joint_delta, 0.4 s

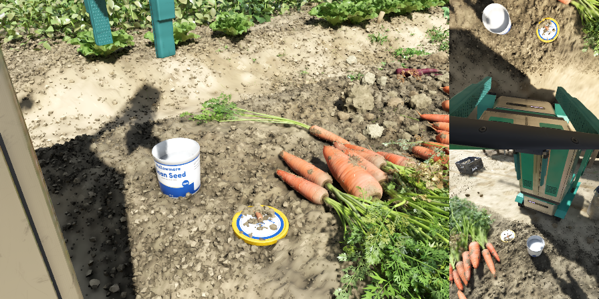R joints -13 58 5 138 5 -16 18, 578 44 493, 0 0 -100, 0 -100 0, 128. Camera 296 -369 585, 65 59 -48, 65 -76 -4

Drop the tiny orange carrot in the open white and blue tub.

R506510497487497504475480
